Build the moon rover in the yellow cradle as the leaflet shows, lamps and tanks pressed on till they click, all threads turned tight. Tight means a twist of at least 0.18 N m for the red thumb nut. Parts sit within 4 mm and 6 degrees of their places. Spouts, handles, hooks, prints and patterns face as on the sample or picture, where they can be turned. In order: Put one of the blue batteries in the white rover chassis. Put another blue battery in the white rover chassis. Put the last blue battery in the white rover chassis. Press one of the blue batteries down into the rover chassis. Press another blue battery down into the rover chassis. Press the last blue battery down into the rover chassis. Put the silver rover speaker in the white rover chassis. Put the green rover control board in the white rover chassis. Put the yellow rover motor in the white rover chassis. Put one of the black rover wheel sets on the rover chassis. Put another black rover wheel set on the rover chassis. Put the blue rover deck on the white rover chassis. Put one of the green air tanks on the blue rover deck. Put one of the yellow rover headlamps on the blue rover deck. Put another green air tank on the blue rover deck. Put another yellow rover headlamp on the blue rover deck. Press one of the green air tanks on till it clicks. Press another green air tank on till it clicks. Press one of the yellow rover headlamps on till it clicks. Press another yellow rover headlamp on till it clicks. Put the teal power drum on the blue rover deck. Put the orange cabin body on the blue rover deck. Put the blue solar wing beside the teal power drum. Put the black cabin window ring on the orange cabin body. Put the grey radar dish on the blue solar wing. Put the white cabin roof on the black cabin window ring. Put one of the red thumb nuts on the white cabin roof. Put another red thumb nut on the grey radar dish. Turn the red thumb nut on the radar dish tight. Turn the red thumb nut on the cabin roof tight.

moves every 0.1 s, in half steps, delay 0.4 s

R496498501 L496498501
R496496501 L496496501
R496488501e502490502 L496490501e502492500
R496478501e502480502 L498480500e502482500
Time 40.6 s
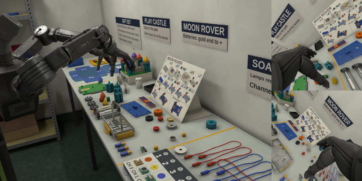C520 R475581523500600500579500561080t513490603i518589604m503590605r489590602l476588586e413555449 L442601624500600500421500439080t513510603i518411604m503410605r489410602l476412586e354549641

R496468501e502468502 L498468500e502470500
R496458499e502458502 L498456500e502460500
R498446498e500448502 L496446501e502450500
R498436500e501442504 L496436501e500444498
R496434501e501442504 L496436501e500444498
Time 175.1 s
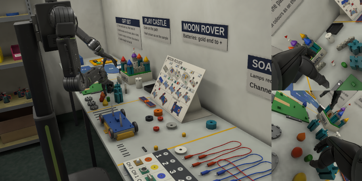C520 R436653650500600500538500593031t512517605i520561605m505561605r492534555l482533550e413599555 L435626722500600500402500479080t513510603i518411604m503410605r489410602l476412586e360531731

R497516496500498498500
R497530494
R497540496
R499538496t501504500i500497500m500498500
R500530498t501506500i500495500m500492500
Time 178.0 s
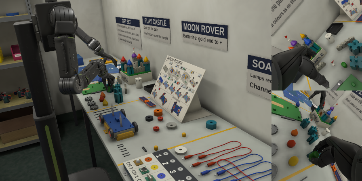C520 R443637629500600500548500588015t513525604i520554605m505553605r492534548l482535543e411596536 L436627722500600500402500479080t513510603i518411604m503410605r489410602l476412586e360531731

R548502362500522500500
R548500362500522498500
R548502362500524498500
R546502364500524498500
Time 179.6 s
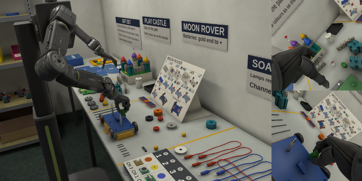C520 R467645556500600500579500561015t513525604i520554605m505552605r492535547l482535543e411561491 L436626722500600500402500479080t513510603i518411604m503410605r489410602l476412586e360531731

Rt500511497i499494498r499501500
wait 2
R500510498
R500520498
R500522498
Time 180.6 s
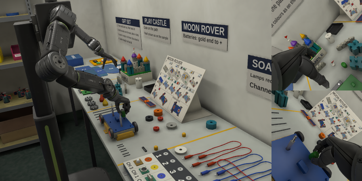C520 R468647556500600500579500561015t512525604i520553605m505552605r491536547l482535543e411563493 L436626722500600500402500479080t513510603i518411604m503410605r489410602l476412586e361531731

Rt500508498i499496499m500495498
Rt500503500i500499500m500498500
Rt500499500i500501500m500501500
Rt500499500i500501500m500502500
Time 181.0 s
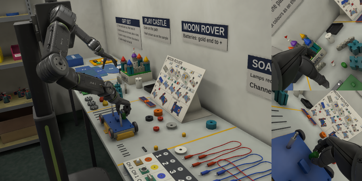C520 R468649556500600500579500561015t512525604i520553605m505552605r491536547l482535543e411564493 L436626722500600500402500479080t513510603i518411604m503410605r489410602l476412586e360531731

Rt500498500i500502500m500502500
Rt500498500i500503500m500503500
Rt500497500i500503500
Ri500502500m500503500r500500501l500500501
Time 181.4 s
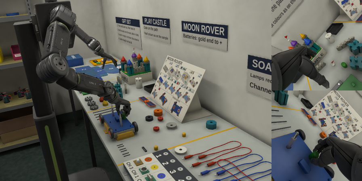C520 R468649556500600500579500561019t512523605i520555605m505554605r491536547l482535543e411564493 L436626722500600500402500479080t513510603i518411604m503410605r489410602l476412586e361531731

Rr500500503l500500503
Rr500499503l500499503
Rm500501500r500498505l501498504
Rr500499503l501499503
Rr500500503
Rr500500502l500500501
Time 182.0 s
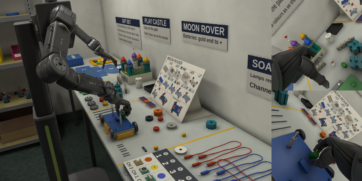C520 R468649556500600500579500561025t512520605i520558605m505558605r491536549l481535545e411564493 L436626722500600500402500479080t513510603i518411604m503410605r489410602l476412586e361531731

Rl500500501
Rr500500501l500500501
Rr500500501
R501490496
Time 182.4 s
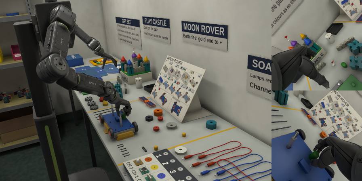C520 R468649556500600500579500561025t512520605i520558605m505559605r491534554l482533549e411564493 L436626722500600500402500479080t513510603i518411604m503410605r489410602l476412586e360531731

R505470489500502500500
R518456469500504500500t500499500i500501500m500501500r500499501
R536452441500508500500
R553464414500510500500
R565482398500512500500
R572500389500514500500
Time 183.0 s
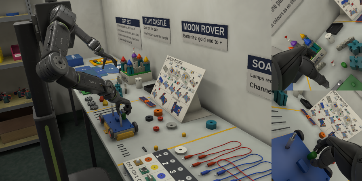C520 R469646554500600500580500560026t512520605i520558605m505559605r491534555l482534549e412561491 L436626722500600500402500479080t513510603i518411604m503410605r489410602l476412586e361531731

R573510387500514498500
R573514387500514498500
R571516387500514498500
R571516387500514500500
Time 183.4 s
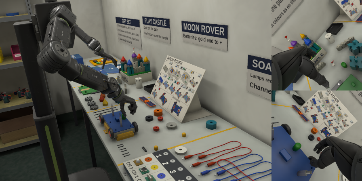C520 R478642539499600500584500555027t512519605i520559605m505559605r491533556l482534549e419549486 L436626722500600500402500479080t513510603i518411604m503410605r489410602l476412586e361531731

R571518387498514500500
R573522385498514498500
R571530387498514498500e558520528
R558538405498512498500e541542531
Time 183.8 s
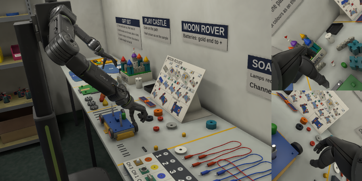C520 R490645520500600501588500548027t512519605i520559605m505559605r491533556l482534549e430543486 L436626721500600500402500479080t513510603i518411604m503410605r489410602l476412586e360531731

R538544436498508500500e531552532
R520538467e518546526
R508526487
hold
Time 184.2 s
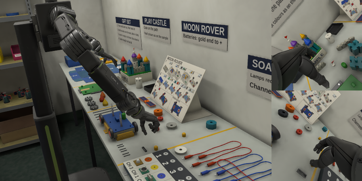C520 R502650502500600501591499541027t512519605i520559605m505559605r491533556l482534549e440545490 L436626721500600500402500479080t513510603i518411604m503410605r489410602l476412586e360531731

hold
hold
R498500500
hold
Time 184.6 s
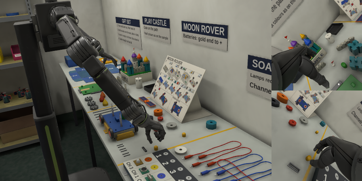C520 R505655497500600500592500540027t512519605i520559605m505559605r491533556l482534549e443551493 L436626721500600500402500479080t513510603i518411604m503410605r489410602l476412586e360531731

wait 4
R496498503
hold
hold
hold
R498516500
R496530501
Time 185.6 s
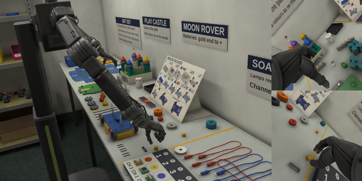C520 R505655497500600500592500540027t512519605i520559605m505559605r491533556l482534549e442551493 L436626721500600500402500479080t513510603i518411604m503410605r489410602l476412586e360531731

R496540501
R498536500t501504500i500497500m500497500l501499501
R498528500t501506500i500495500m500495500
R498518500m500495500
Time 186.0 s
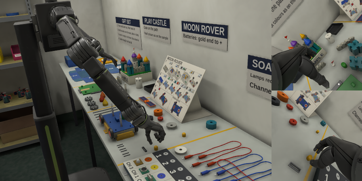C520 R504657498500600500592500539027t512519605i520559605m505559605r491533556l482534549e443553495 L436626721500600500402500479080t513510603i518411604m503410605r489410602l476412586e360531731

R498508500t500505500i500495500m500495500
Rt500504500i500495500m500495500
Rt500501500i500499500m500499500
Rt500506498i500498499m500497498r500501499l500500499
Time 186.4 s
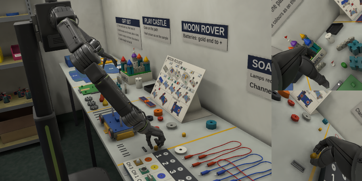C520 R504663498500600500592500540018t513524605i520555605m505555605r491533556l482533550e443559498 L436626721500600500402500479080t513510603i518411604m503410605r489410602l476412586e360531731

Rt501512496i499496498m500495497r500500497l500500498
Rt501513495i499494498m500494497
Rt501512496m500494498l501500498
Rm500493498r500500498l501501498
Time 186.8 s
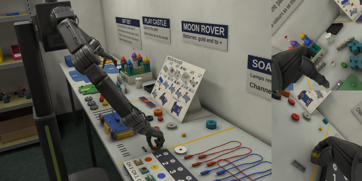C520 R504663498500600500592500540014t513526605i520552605m505553605r491534556l482533550e443559498 L436626721500600500402500479080t513510603i518411604m503410605r489410602l476412586e360531731

Rr500500498
Rr500500498l500500498
R492490503500504500500
R485474508500510500500t500510497r500500498l500500498
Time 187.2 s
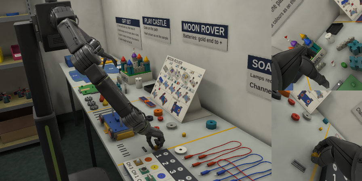C520 R504663498500600500592500540011t513528604i520552605m505552605r492533553l483533547e443559498 L436626721500600500402500479080t513510603i518411604m503410605r489410602l476412586e360531731

R470464518500520500500
R454462533500528500500
R441466542500536500500m499494497r500501498l500501499
R433468543500540500500
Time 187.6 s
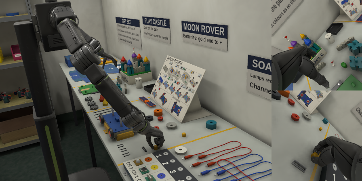C520 R504662498500600500593500537011t513528604i520551605m505552605r492533551l482533545e442557496 L436626721500600500402500479080t513510603i518411604m503410605r489410602l476412586e360531731

R429468538500544500500l500501499
R428470534500548500500i499496499r500501499l500501499
R428472534500548498500
R428476536500548498500t500510497r500501499
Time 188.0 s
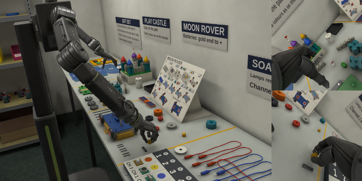C520 R495657505500600500598500520011t513528604i520551605m505552605r492534548l482534544e427555490 L436626721500600500402500479080t513510603i518411604m503410605r489410602l476412586e360531731

R427478540500548498500
R427480542500550498500
R427480544500550500500
R428480546500548500500
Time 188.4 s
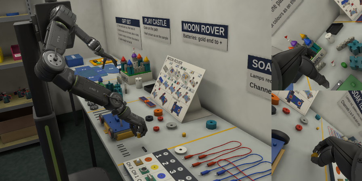C520 R484652511500600500600500493011t513528604i519551605m504552605r492535548l482535543e404563493 L436626721500600500402500479080t513510603i518411604m503410605r489410602l476412586e361531731

R428480546500548500500
R430484546500548500500e417534590
R437490541500544500500e433526584
R450498533500534500500e454516561
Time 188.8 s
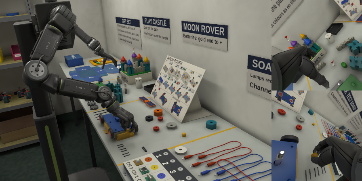C520 R472648519500600500594500466011t513528604i519551605m504552605r492535547l482535543e385572505 L435626722500600500402500479080t513510603i518411604m503410605r489410602l476412586e361531731

R467504523500522500500e475508536
R480506513500514500500e491502511
Re500498498
R494504503
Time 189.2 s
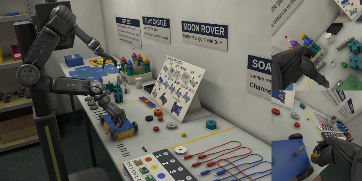C520 R461646526500600500583500444011t513528604i519551605m504552605r492535547l482535543e373576519 L435626722500600500402500479080t513510603i518411604m503410605r489410602l476412586e361531731

hold
hold
hold
R500500498
